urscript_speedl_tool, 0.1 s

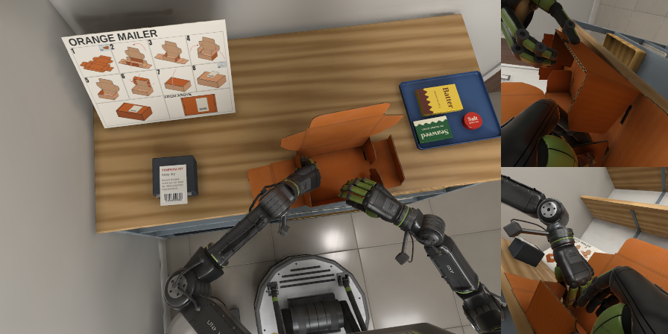R 280 947 146, -62 71 33, -59 -70 41, 32, tips 15 23 125, 21 69 125, 4 70 126, -12 70 121, -28 71 109. L 161 987 234, -6 79 61, -99 2 -12, 0, tips 14 -39 124, 21 -51 125, 4 -52 126, -11 -51 118, -28 -49 109. Base. Camera 1026, 1 97 24, 100 -1 0

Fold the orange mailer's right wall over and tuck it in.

speedl(in_tool([-0.005, 0.004, 0.006, 0.00, 0.00, 0.00]), a=5) # right
rq_move(176) # right
set_thumb([-0.009, 0.011, 0.002]) # right
set_index([0.000, 0.000, 0.000]) # right
set_middle([0.000, 0.000, 0.000]) # right
set_ring([0.000, 0.000, 0.000]) # right
set_little([0.000, 0.000, 0.000]) # right
speedl(in_tool([0.016, -0.003, 0.018, 0.07, -0.72, -0.01]), a=5) # left
rq_move(255) # left
set_thumb([0.000, 0.000, 0.000]) # left
set_index([0.000, 0.000, 0.000]) # left
set_middle([0.000, 0.000, 0.000]) # left
set_ring([0.000, 0.000, 0.000]) # left
set_little([0.000, 0.000, 0.000]) # left
set_base([0.000, 0.000, 0.00])
